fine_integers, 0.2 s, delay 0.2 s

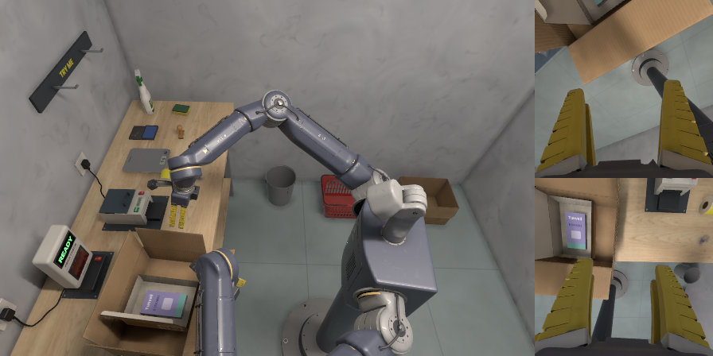R 682 -61 343, 24 1 -97, 5 -100 0, 91. L 470 200 295, 0 0 -100, -35 -94 0, 110. Camera 314 489 1254, 8 -63 -77, -99 -15 1
68204,-6086,34291,-31162,-726,-3751,9148,46958,20042,29478,30919,-5507,-7,11012

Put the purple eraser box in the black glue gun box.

done
